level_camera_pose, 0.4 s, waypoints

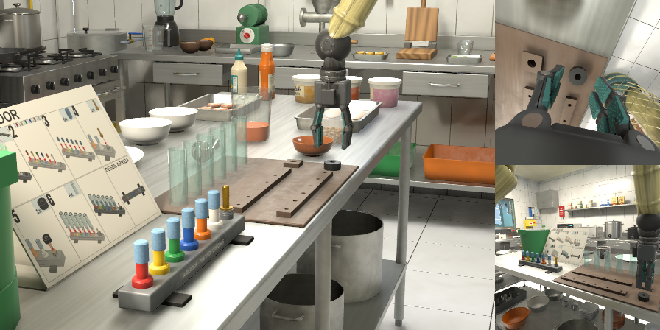R 204 427 1968, 1 100 -1, 94 -1 -34, 56. Base. Camera 1388, 0 24 97, 100 1 0
R551607742501600499594499466056 B500500500

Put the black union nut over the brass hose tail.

R551620742500600499594499467056
